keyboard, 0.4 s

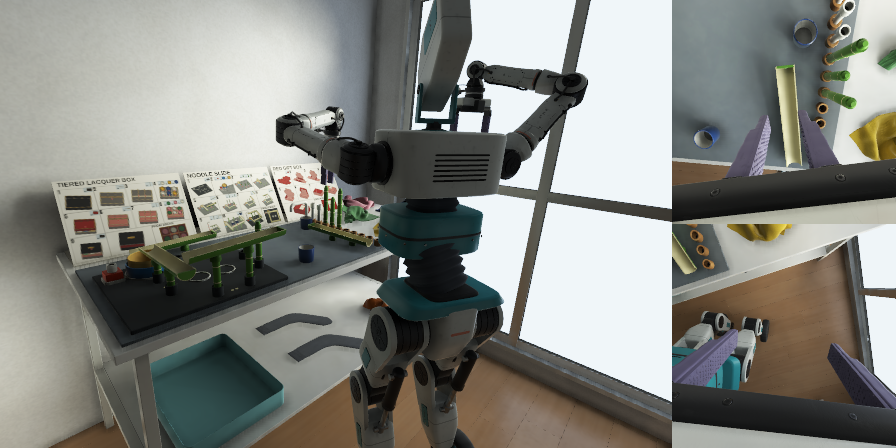R 498 60 1322, 0 100 0, 94 0 34, 128. L -29 225 1392, -8 100 4, 52 0 85, 40. Base. Camera 1285, 1 28 96, 100 -3 0

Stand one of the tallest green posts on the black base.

L> d44 f9 w75 i2 e10 j3
